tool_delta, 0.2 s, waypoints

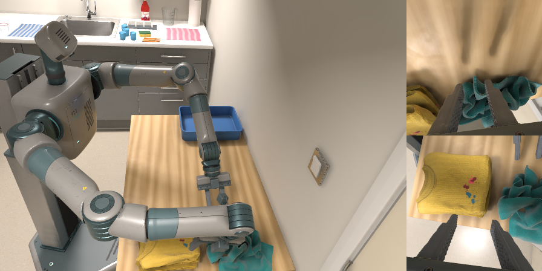R 71 857 539, -28 92 26, 96 26 13, 61. L 138 960 745, 20 83 -51, 98 -13 16, 39. Base. Camera 1798, 5 61 79, 100 -8 0

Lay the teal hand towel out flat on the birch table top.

R500500500500500500500 L499499526499500500498
